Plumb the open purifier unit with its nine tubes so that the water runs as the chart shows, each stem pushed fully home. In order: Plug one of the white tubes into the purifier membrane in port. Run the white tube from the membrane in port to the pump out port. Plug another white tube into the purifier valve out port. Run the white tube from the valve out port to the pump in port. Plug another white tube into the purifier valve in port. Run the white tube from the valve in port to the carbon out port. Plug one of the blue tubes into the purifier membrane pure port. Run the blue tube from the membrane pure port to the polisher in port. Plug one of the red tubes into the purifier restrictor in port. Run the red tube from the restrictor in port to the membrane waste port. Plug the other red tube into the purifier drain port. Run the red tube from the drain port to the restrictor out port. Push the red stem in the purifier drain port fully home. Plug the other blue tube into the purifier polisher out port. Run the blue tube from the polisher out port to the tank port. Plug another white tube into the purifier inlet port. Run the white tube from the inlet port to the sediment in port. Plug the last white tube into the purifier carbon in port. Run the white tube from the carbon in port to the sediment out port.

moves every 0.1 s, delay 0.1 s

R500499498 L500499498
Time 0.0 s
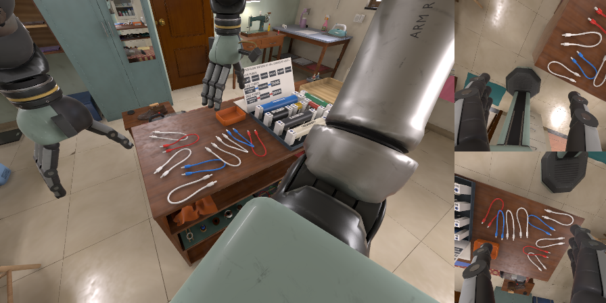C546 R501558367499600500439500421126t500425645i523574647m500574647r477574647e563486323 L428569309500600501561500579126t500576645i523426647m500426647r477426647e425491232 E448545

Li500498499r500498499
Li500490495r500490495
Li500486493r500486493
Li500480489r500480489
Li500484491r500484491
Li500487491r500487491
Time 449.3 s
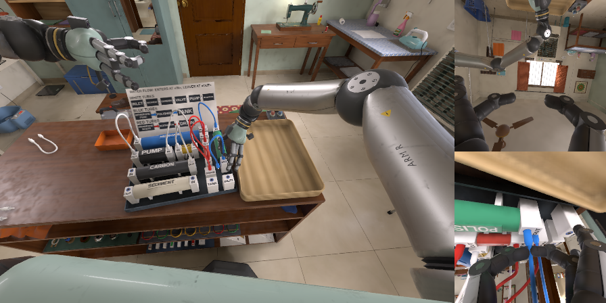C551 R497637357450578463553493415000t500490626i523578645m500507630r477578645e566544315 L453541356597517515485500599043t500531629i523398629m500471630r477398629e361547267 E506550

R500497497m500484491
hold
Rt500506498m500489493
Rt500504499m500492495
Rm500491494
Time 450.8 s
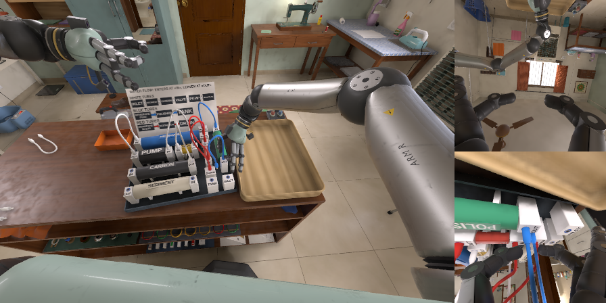C551 R497637357450578462553493415024t500478629i523601630m500520631r477601631e566544314 L453541355597517515485500599043t500531629i523398629m500471630r477398629e361547266 E506550

hold
Rr500501499
R503499500
R510496504500501500500
R517493508500502500500
R522491510500504500500
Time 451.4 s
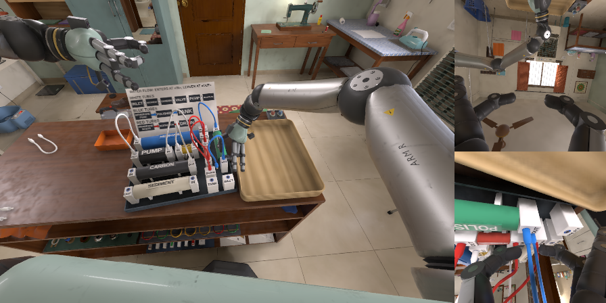C551 R500636358450578463552493415024t500478629i523603629m500520631r477601630e568543314 L453541355597517515485501599043t500531629i523398629m500471630r477398629e361547266 E506550

R523491508501507500500
R520491501502510500500r500502498e528489495
R516492494502512500500e534487492
R511494486503514501500
R507495481504516501500
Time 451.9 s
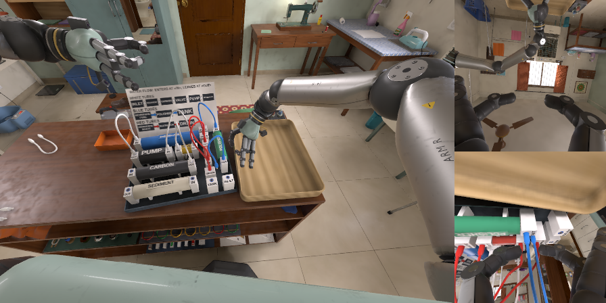C551 R510631359443579477534496406024t500478629i523603629m500520631r477601631e585537310 L453541355597517514485501599043t500531629i523398629m500471630r477398629e361547266 E506550

R505495479505517501500
R503496477505517501500
R502496477505517501500
R502496478505517501500
R499496480504517501500
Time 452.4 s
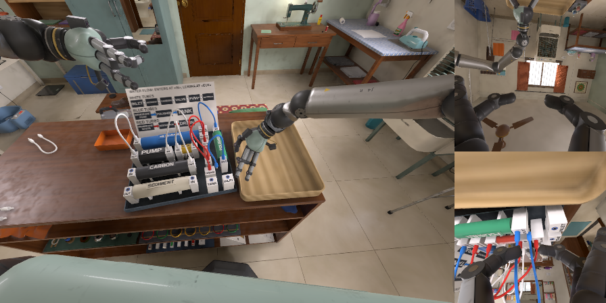C551 R511630349439579501505505400024t500478629i523603629m500520631r477601631e606536301 L452540355597517514485500599043t500531629i523398629m500471630r477398629e361547267 E506550

R496497483503517500500
R491498487502517500500
R488498490501518500500
R487498491500518500500
R486498492500518500500e486499509
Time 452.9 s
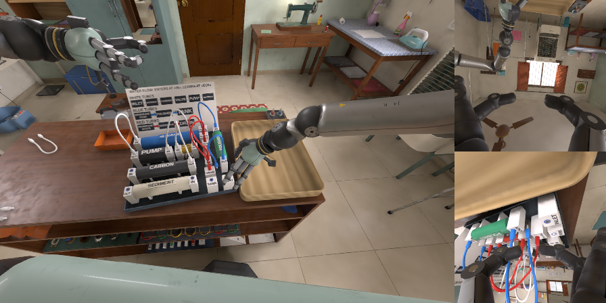C551 R505628342444579526468508405024t500478629i523603629m500520631r477601631e609537299 L452541356597517514485501599043t500531629i523398629m500471630r477398629e361547267 E506550

R485498492500518500500e482497511
R485498492501518500500e477497513
R485499493501517500500
R487498493500516500500
R492498495500510500500
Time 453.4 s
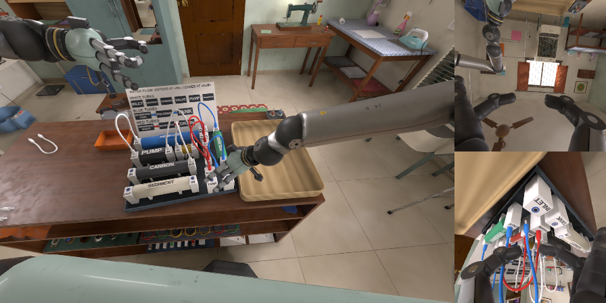C551 R498628340454579541442508419024t500478629i523603629m500520631r477601631e597536306 L452541356597517514485501599043t500531629i523398629m500471630r477398629e361547267 E506550

hold
hold
hold
hold
R495500504500507500500
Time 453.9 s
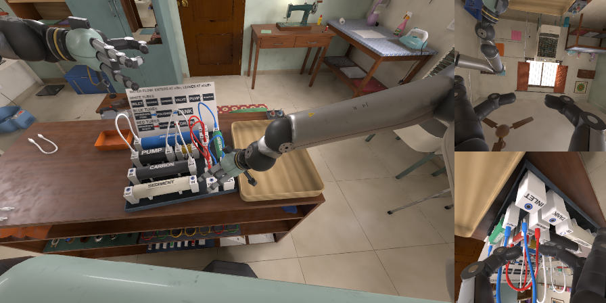C551 R497628339456579544437508423024t500478629i523603629m500520631r477601631e595535306 L453541356597517514485500599043t500531629i523398629m500471630r477398629e361547267 E506550

R489500508500513499500
R486499510500514499500
R487499511500512499500
R490501510500509499500
R492501510500506499500e478501505
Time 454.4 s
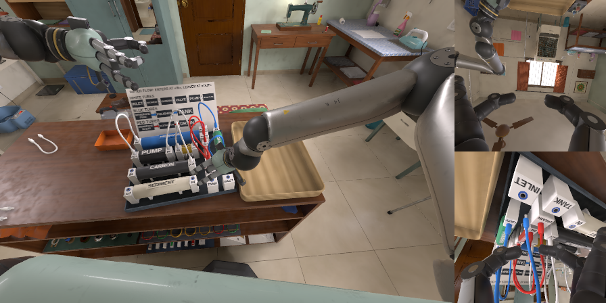C551 R491629344467579551423509437024t500478629i523603629m500520631r477601631e580535311 L453541356597517515485501599043t500531629i523398629m500471630r477398629e362547267 E506550

R493502511e485501503
R493502510e490501502
R496501506
hold
hold
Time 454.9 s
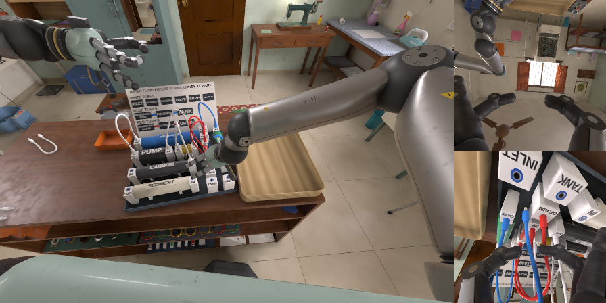C551 R487630349470580552421509440024t500478629i523603629m500520631r477601631e575535312 L453541355597517515485501599043t500531629i523398629m500471630r477398629e361547267 E506550

hold
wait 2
R499499499t500504500m500497500r500502498
R498499499t500505500m500495500
hold
Rt500504500m500495500
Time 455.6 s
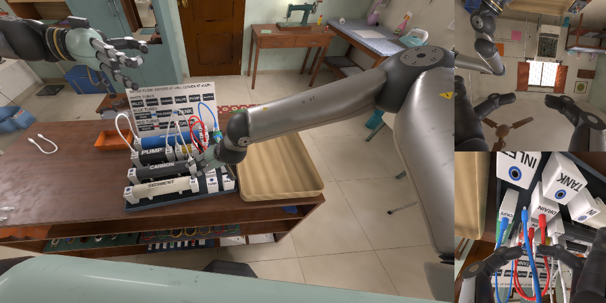C551 R487630349470580552421509440018t500481629i523603629m500517631r477600631e574535312 L453541356597517515485501599043t500531629i523398629m500471630r477398629e361547267 E506550

Rt500503500m500495500
Rt500503500m500495500
Rt500503500m500495500
Rt500504500m500495500
Rt500504500m500495500
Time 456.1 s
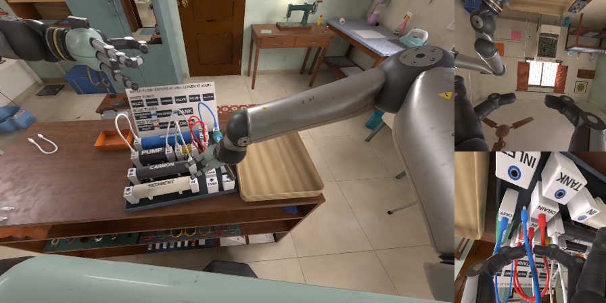C551 R487630349470580552421509440008t500485629i523603629m500510631r477600631e574535312 L453541356597517515485501599043t500531629i523398629m500471630r477398629e361547267 E506550

Rt500505499m500495500
Rt500505499m500495500
Rt500503499m500497500
Rt500505497i500499501m500493496r500501499
Rt500509494i500496504m500487492r500498501
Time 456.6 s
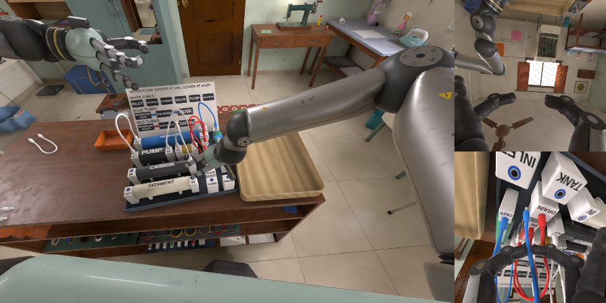C551 R487630349470580552421509440004t500487631i523603629m500508632r477600631e574535312 L453541356597517515485501599043t500531629i523398629m500471630r477398629e361547267 E506550

R501498498t500512492i500493506m500483488r500495504
R503493497499500501500i500493506r500494505
R505486495t500511493i500494505r500495504
R507482492498500502500i500494505m500484490r500496502
R508481490496499503500i500493505r500497502
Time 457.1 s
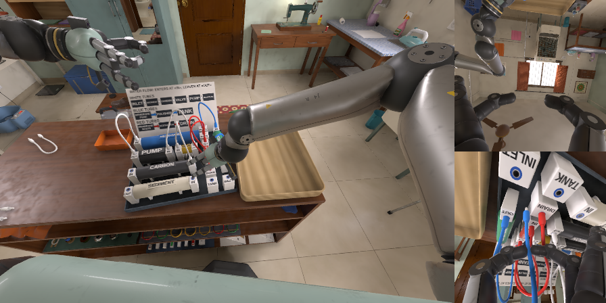C551 R488625347468580551420507440002t500488630i523594636m500508631r477591639e578532311 L453541355597517514485501599043t500531629i523398629m500471630r477398629e361547267 E506550

R508482489495499503500r500498501
R507483487495499503500r500495503
R504485484496498503500i500497502
R501487482497497502500i500497502r500495503
R499489480498497501500r500496502e504490496
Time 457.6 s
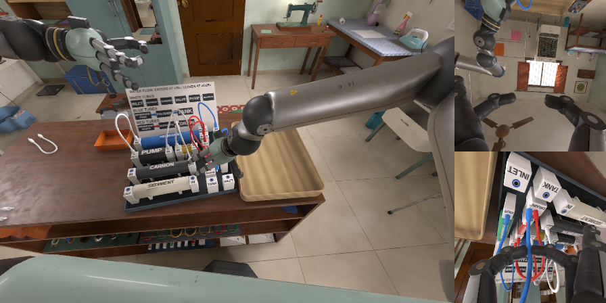C551 R491617341463582544422498437002t500488630i523589640m500508631r477586642e586528308 L453541356597517514485501599043t500531629i523398629m500471630r477398629e361547267 E506550

R498491478499496500500
R496493477500496500500
R496493479500497500500r500498501
R498495486500498500500r500497501
hold
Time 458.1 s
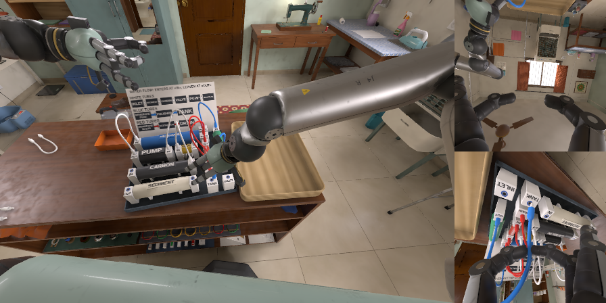C551 R488613330460582540426497433002t500488630i523587641m500508631r477581644e586525307 L453541356597517515485501599043t500531629i523398629m500471630r477398629e361547267 E506550

hold
Rr500498501
hold
hold
R499502499505496500500
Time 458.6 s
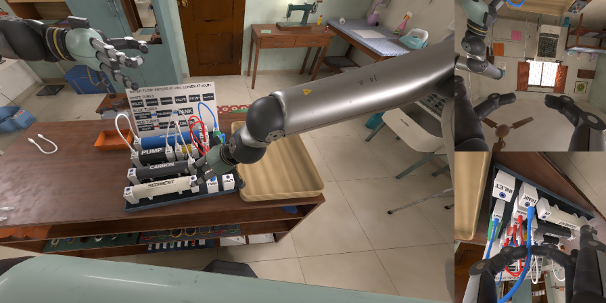C551 R488613330460582540426497432002t500488630i523587641m500508631r477578645e586525307 L453541356597517515485501599043t500531629i523398629m500471630r477398629e361547267 E506550

R497505500509492499500
R497507500510490499500
R496506500510490499500
R496506500510491499500
R496506500509492500500
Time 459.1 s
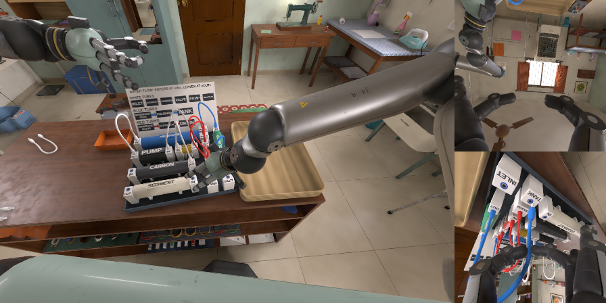C551 R486617331454575547440512421002t500488630i523587641m500508631r477578645e586530308 L453541356597517515485501599043t500531629i523398629m500471630r477398629e361547267 E506550

R498503500506495500500
R501501499
hold
hold
hold
R502501498e501500500
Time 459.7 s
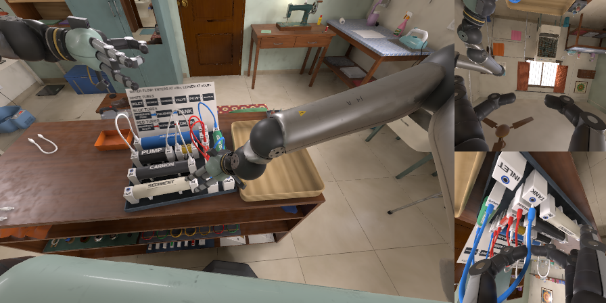C551 R485618331452573548442515420002t500488630i523587641m500508631r477578645e587532309 L453541356597517515485501599043t500531629i523398629m500471630r477398629e361547267 E506550

R504504498e502501500
R503504498
R502503498
R500503499
R499503500
